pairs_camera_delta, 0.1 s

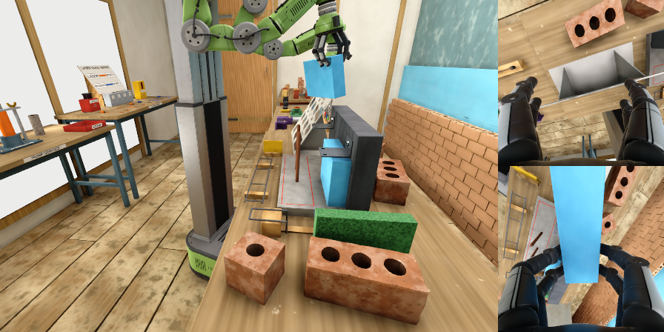R 303 -383 874, 23 89 38, 93 -32 18, 45, tips 18 -30 146, 18 30 146, -18 30 146, -18 -30 146. L 415 -425 1235, 3 92 40, -46 37 -81, 126, tips 18 74 147, 18 -74 147, -18 -74 147, -18 74 147. Base. Camera 1167, -3 -92 -40

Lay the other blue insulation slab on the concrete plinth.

R: position x=-18 y=-6 z=+42 rotation rx=+3.3 ry=+0.8 rz=-0.3 grip=-16 thumb thumb_x=+0 thumb_y=+12 thumb_z=-3 index index_x=+0 index_y=-17 index_z=-4 middle middle_x=+0 middle_y=-17 middle_z=-4 ring ring_x=+0 ring_y=+17 ring_z=-4 | L: position x=+0 y=+0 z=+0 rotation rx=+0.1 ry=+0.0 rz=-0.1 | base forward=+0 left=+0 turn_left=+0.0
